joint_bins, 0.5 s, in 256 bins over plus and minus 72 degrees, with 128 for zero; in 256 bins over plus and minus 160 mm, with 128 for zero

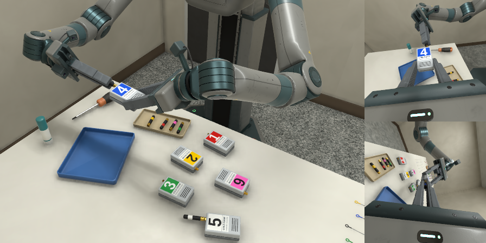R joints 55 8 -34 62 -70 77 47, 699 106 201, -17 97 -15, 43 21 88, 8. L joints 50 39 -25 85 101 -84 128, 694 210 192, 15 -84 -52, -99 -17 0, 49. Torso joints 676. Camera 1135 745 702, -58 -49 -65, -65 76 0

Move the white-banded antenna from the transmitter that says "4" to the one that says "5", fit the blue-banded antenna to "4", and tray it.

131 132 118 128 137 122 225 1 128 128 128 128 128 128 128 79 127
